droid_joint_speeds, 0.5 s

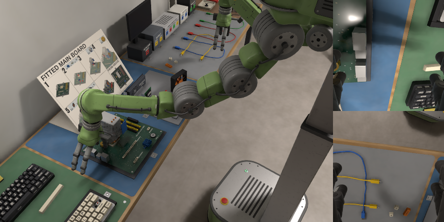R joints 6 -20 80 56 113 156 -3, 477 -236 161, 0 0 -100, -34 94 0, 126, tips 18 -74 147, 18 74 147, -18 74 147, -18 -74 147. L joints 43 32 16 52 140 107 29, 502 623 68, 9 21 -97, -29 94 18, 126, tips 19 74 146, 18 -74 146, -18 -74 146, -18 73 147. Torso joints 742. Base. Camera -149 957 930, 46 -56 -69, -78 -63 -2

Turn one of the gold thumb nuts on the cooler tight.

[0.00, -0.02, 0.02, 0.01, 0.00, 0.01, -0.01, 0.00, 0.000, 0.000, 0.000, 0.000, 0.000, 0.000, 0.000, 0.000, 0.000, 0.000, 0.000, 0.000, 0.01, 0.28, -0.16, -0.25, 0.09, -0.19, 0.09, 0.00, 0.000, 0.000, 0.000, 0.000, -0.001, 0.000, 0.000, 0.000, 0.000, 0.000, 0.000, 0.000, -0.001, -0.001, 0.000, 0.000]
